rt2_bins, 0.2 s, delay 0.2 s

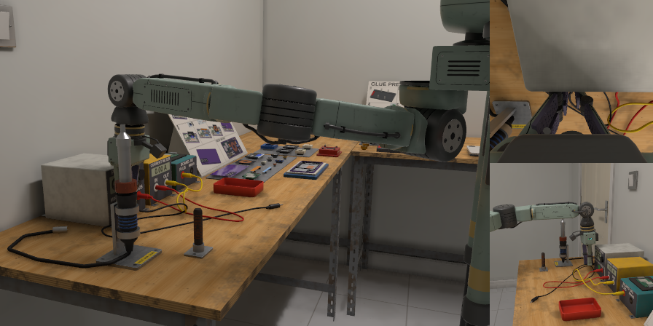R 816 261 816, 7 1 -100, 9 -100 0, 11. Base. Camera 156 1048 1121, 42 -88 -21, -90 -43 0

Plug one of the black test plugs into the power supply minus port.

0 134 128 127 128 128 128 255 128 128 128
